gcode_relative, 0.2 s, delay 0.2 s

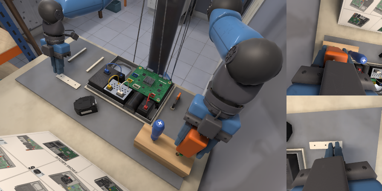R 578 -298 64, 34 -1 -94, -4 -100 0, 8. L 734 256 202, 40 -7 -91, -18 -98 0, 46. Camera 888 158 564, -55 -13 -82, -35 93 9

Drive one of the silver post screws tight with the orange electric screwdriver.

T1 G91 G1 X-13.7 Y25.9 Z32.5 A0.0 B0.0 C0.0 S0.0
T2 G91 G1 X-22.3 Y0.0 Z22.8 A0.0 B0.0 C0.0 S36.3
